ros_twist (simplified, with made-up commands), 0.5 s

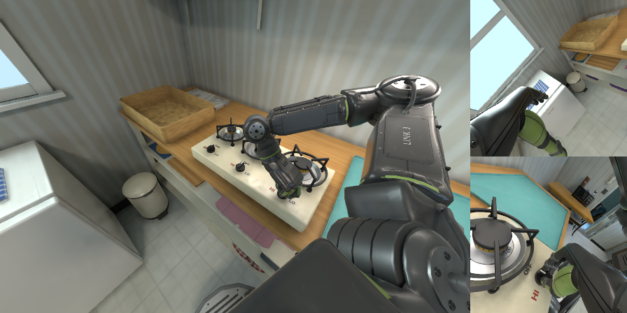R 252 -319 953, -1 -4 -100, -95 -32 3, 6, tips 15 36 123, 23 57 126, 6 56 124, -10 43 56, -22 42 51. L 302 389 1289, 0 0 -100, -100 0 0, 96, tips 15 12 123, 21 -106 124, 4 -106 125, -13 -107 122, -28 -104 102. Base. Head -32 43. Camera 90 -41 1361, 62 -38 -68, -52 -85 0

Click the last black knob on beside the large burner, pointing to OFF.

right_twist: {linear: {x: -0.002, y: 0.001, z: -0.012}, angular: {x: 0.00, y: 0.00, z: 0.00}}
right_gripper: {position: 0.000}
right_thumb: {thumb_x: 0.000, thumb_y: 0.000, thumb_z: 0.000}
right_index: {index_x: -0.001, index_y: -0.004, index_z: -0.002}
right_middle: {middle_x: -0.001, middle_y: 0.003, middle_z: 0.001}
right_ring: {ring_x: 0.000, ring_y: 0.000, ring_z: 0.000}
right_little: {little_x: 0.000, little_y: 0.000, little_z: 0.000}
left_twist: {linear: {x: -0.002, y: 0.001, z: 0.000}, angular: {x: 0.00, y: 0.00, z: 0.00}}
left_gripper: {position: 0.096}
left_thumb: {thumb_x: 0.000, thumb_y: 0.000, thumb_z: 0.000}
left_index: {index_x: 0.000, index_y: 0.000, index_z: 0.000}
left_middle: {middle_x: 0.000, middle_y: 0.000, middle_z: 0.000}
left_ring: {ring_x: 0.000, ring_y: 0.000, ring_z: 0.000}
left_little: {little_x: 0.000, little_y: 0.000, little_z: 0.000}
cmd_vel: {linear: {x: 0.000, y: 0.000}, angular: {z: 0.000}}
head: {pan: 0.00, tilt: 0.00}
